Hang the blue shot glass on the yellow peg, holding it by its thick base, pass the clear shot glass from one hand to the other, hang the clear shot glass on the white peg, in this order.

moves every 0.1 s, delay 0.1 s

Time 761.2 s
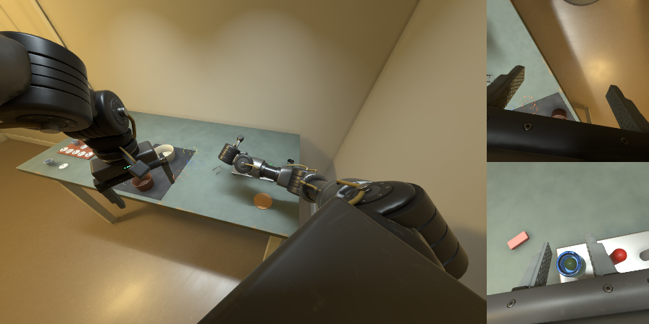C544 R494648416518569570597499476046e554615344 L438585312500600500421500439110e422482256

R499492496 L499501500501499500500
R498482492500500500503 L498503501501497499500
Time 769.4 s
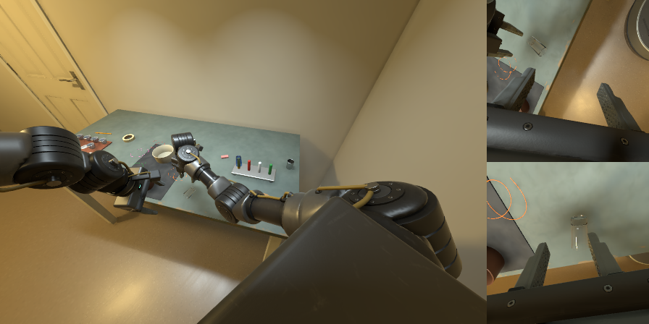C544 R433646375483598498593516468052e493612321 L430614327517593532501532405084e389513261

R499483514499487515500 L499522520504482489500
R499483515500487514500 L500522520504483489496
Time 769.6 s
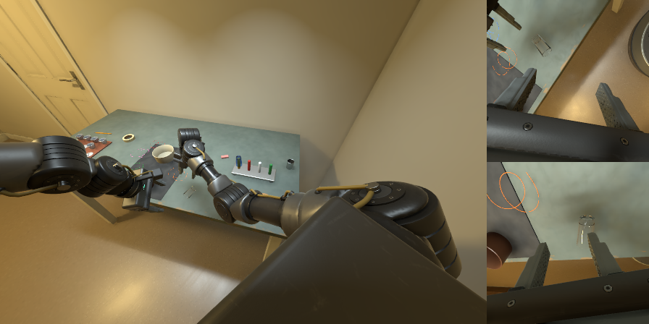C544 R433642378473596495594525476052e492611321 L429619331519591537515534407081e387519262

R499483514500488514500 L500523519503483488500
R498482514501488515500 L500522519503483488497
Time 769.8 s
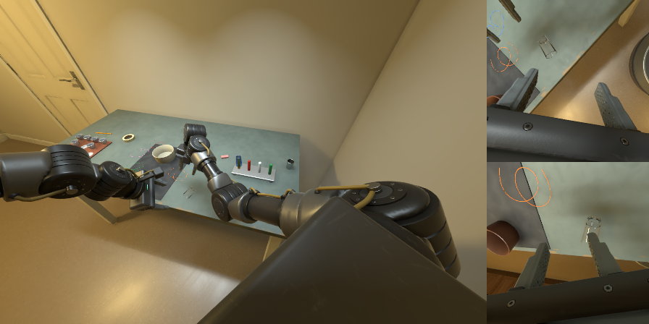C544 R432639381464593492593535485052e490610321 L429623335522589541529534411077e384526263

R499483514501489516500 L499522520503483488500
R499483514502489515500 L500521520503484488497
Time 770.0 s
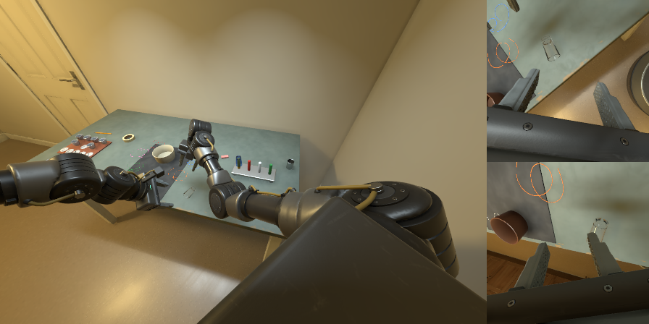C544 R432636384455588489589545493052e488607321 L429628339524586545543533416074e383533264

R499484513502490514500 L500522519503484487500
R499485511502491512500 L500522519503485486496
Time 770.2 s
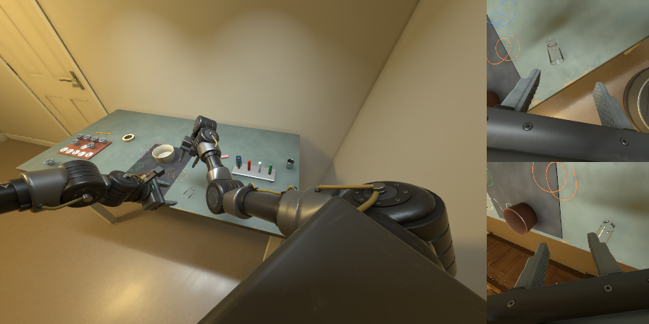C544 R432632387447583486584554500052e486604322 L429632343526583550554530422071e382540264

R499489508502494509500 L499522520502485486500
R500493506501496506500 L499522520502485486497
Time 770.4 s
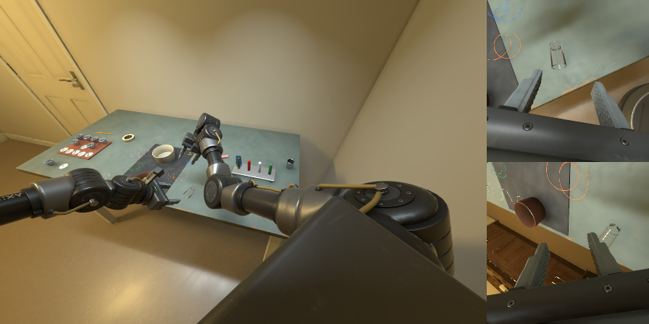C544 R432629389441579483579561505052e485601324 L429637347529579554565525428067e381548264

R500496503 L500522519502485485500
L500521518502486485497
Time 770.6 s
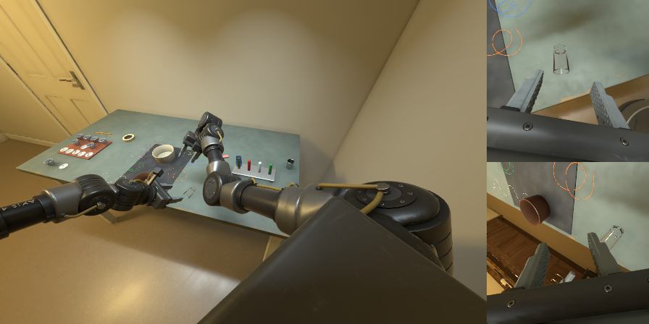C544 R432628390438577483577564507052e484600325 L429641351530576558575519436064e381555264

R500499500500500501500 L500519517501488486500
L500516515501489488500
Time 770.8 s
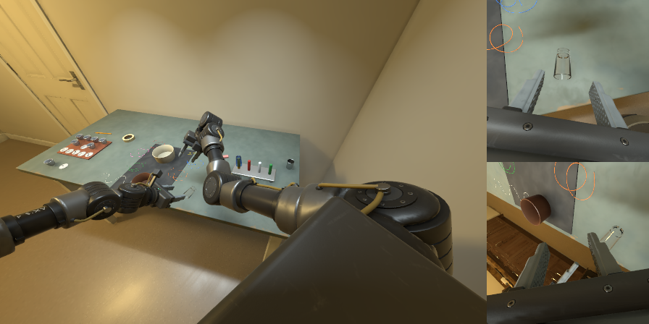C544 R432628390438577483577564507052e484599325 L429646355532572561582511444061e381563263

L500513512501492491500
L500509508501494493500
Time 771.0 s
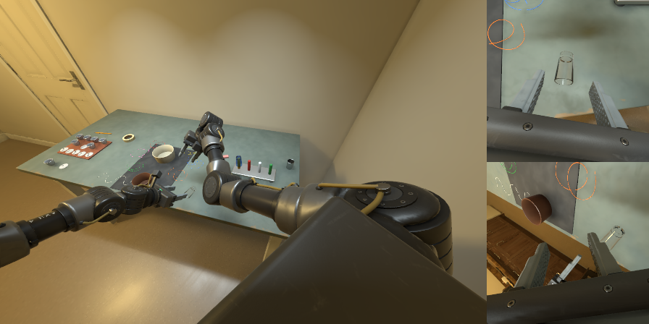C544 R432628390437576482576564508052e484599325 L429649358534569564586504450061e382569263

L500505504
R500500499
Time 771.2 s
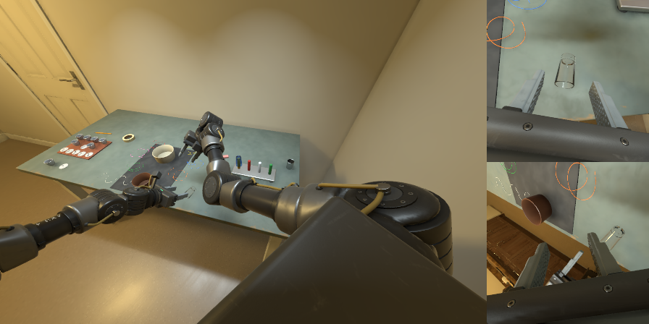C544 R432628390437576482576564508052e484599325 L429651359534567565588501453061e383572263

hold
L501500500500500500500
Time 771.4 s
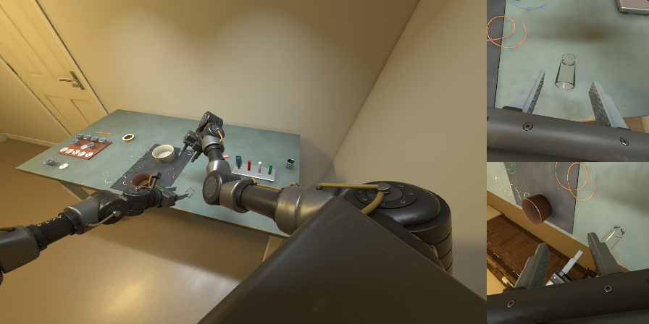C544 R432628390437576483576564508052e484599325 L429651359534567566588501453061e383573263

hold
L501502501500500500497
